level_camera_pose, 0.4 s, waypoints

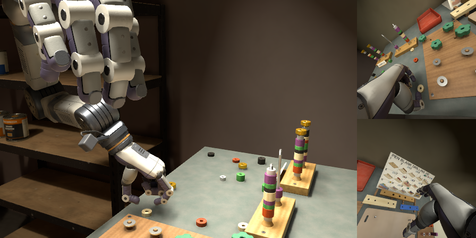R -74 32 258, 0 100 0, 69 0 -72, 96, tips 15 -12 123, 21 106 124, 4 106 125, -13 107 122, -28 104 102. L -70 366 660, 0 100 0, -99 0 13, 17, tips 17 -24 107, 17 -70 108, 7 -43 74, -10 -40 66, -21 -39 59. Camera 387, 0 25 97, 100 0 0
R482508314500600500569500428096t500500500i500500500m500500500r500500500l500500500 L483592415500600500401500513017t500500500i500500500m500500500r500500500l500500500

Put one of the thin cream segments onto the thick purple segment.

L483598415500600500401500513017t500501500i500500499l501500500
